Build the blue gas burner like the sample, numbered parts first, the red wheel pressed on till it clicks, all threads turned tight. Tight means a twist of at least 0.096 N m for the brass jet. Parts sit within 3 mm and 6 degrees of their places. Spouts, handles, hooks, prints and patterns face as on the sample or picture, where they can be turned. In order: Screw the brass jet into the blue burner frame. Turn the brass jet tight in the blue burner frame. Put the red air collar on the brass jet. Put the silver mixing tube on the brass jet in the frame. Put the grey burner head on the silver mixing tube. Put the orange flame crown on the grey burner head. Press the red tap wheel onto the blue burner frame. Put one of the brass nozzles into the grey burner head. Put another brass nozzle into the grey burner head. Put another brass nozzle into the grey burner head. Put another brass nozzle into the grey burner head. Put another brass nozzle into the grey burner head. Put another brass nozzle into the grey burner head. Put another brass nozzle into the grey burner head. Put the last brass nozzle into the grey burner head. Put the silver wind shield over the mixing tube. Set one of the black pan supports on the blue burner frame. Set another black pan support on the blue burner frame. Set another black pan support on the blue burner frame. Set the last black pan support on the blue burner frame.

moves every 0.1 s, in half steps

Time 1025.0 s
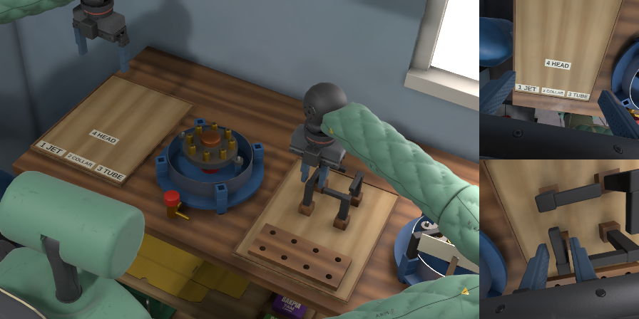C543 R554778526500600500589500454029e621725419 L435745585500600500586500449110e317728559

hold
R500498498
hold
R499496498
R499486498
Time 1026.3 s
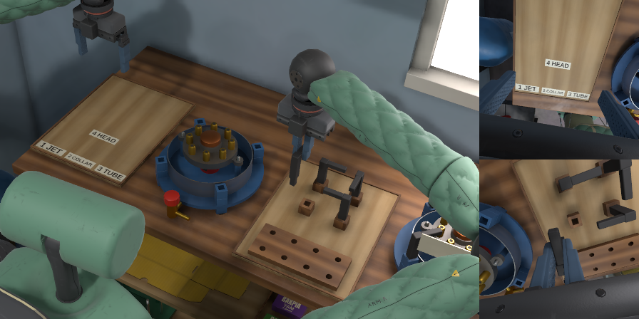C543 R543758528500600500582500443011e614713424 L435745585500600500586500449110e317728559

R408452515500528500500e452444556
R406458517500528502500e449446558
R406464517500528502500e445448557
R406470517500530500500e441450556
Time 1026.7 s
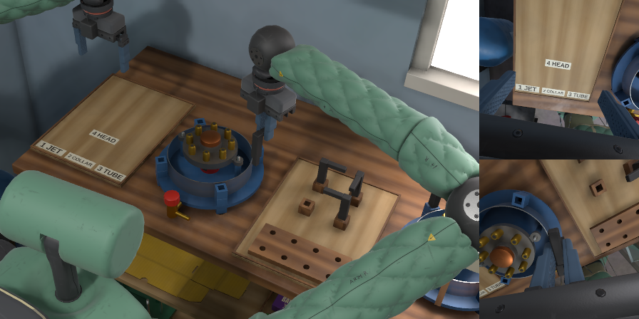C543 R523750532500600499569499427011e603700435 L435745585500600500586500449110e317728559

R401472518502530500500e437450557
R399478517502530500500e435452557
R402484516500530500500e431456556
R402492516500528500500e428460559
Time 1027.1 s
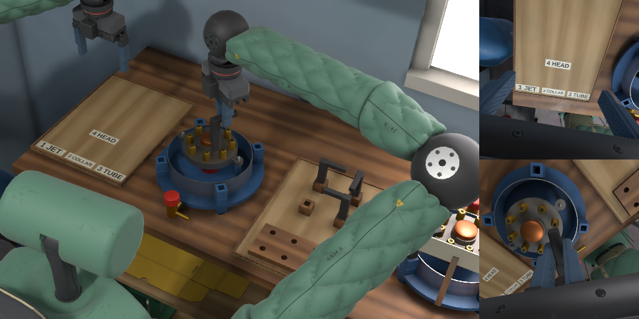C543 R502746537501600499550499414011e589688446 L435745585500600500586500449110e317728559

R401500518501526502500e429464557
R401514518501526502500e426470559
R410530516500526500500e430480560
R434544509500520500500e449492552
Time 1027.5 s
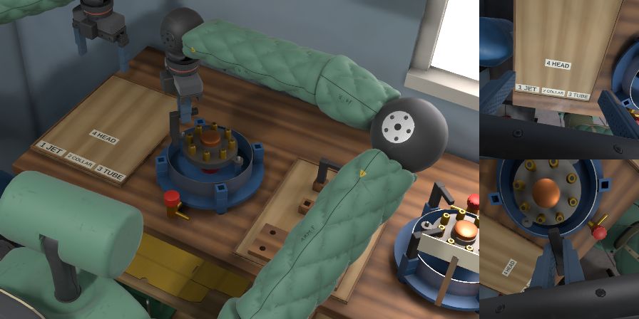C543 R481749541501600500533499406011e573681456 L434745585500600500586500449110e318728559

R456554504501516502500e467500544
R482546500501510502500e484508531
R496526499500506500500
R500512498500502500500
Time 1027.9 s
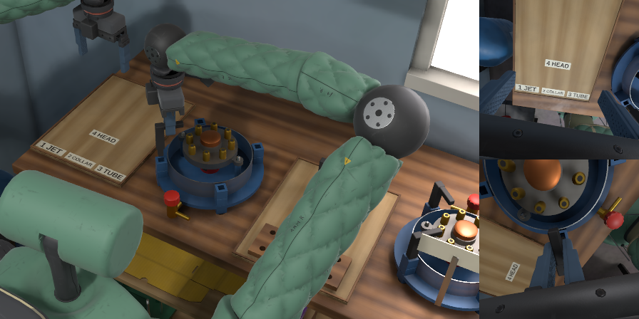C543 R475759542500600500524500403011e569680461 L435745585500600500586500449110e318728559

hold
hold
hold
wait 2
R503496497
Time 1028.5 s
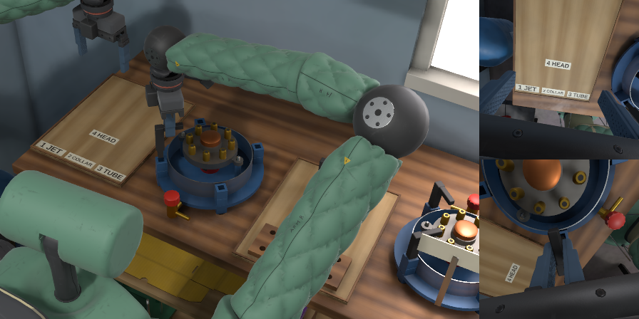C543 R475759542500600500524500403011e569680461 L435745585500600500586500449110e318728559

hold
hold
hold
R501500496
R501504496
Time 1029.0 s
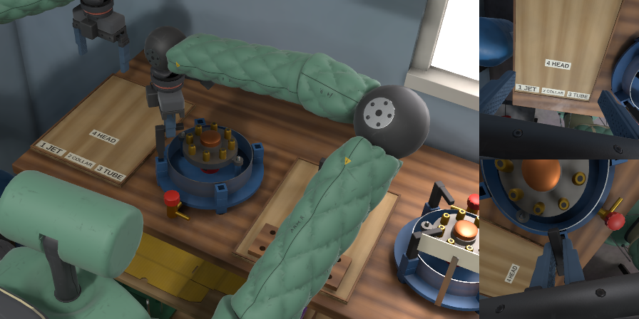C543 R475760542500600500524500403011e569680461 L435745585500600500586500449110e318728559

R503506497
R500506498
R500506498
R500506498
